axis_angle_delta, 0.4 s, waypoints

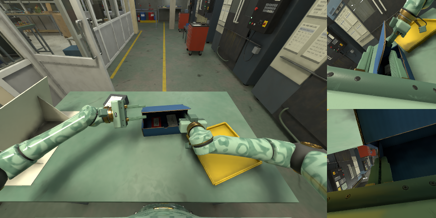R 504 -119 119, 91 7 -41, -6 100 4, 2. L 457 87 203, 17 -98 -5, -62 -7 -78, 36. Base. Head 0 46. Camera 138 0 549, 69 0 -72, 0 -100 0

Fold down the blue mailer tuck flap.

right position: 0.0 0.0 -0.1; rotation: -0.10 0.97 0.24 0.2; gripper: 0.4
left position: 0.1 0.0 0.0; gripper: 2.2
base: 0.0 0.0 0.0
head: 0.1 0.0
